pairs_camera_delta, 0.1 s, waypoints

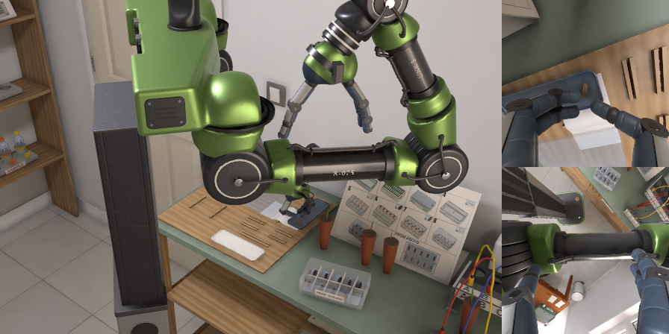R 130 -71 1013, 0 85 53, 98 -11 18, 126, tips 0 -75 146, 12 74 147, -12 74 147. L 162 173 2035, 4 83 56, -89 29 -36, 12, tips 0 15 129, 12 -14 130, -12 -14 131. Base. Camera 2128, 0 -84 -54

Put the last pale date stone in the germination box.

R: position x=+1 y=+0 z=+0 | L: position x=+6 y=+26 z=+13 rotation rx=-1.8 ry=-1.1 rz=+1.9 grip=+1 thumb thumb_x=+0 thumb_y=+0 thumb_z=+0 index index_x=+0 index_y=+0 index_z=+0 middle middle_x=+0 middle_y=+0 middle_z=+0 | base forward=+0 left=+0 turn_left=+0.0
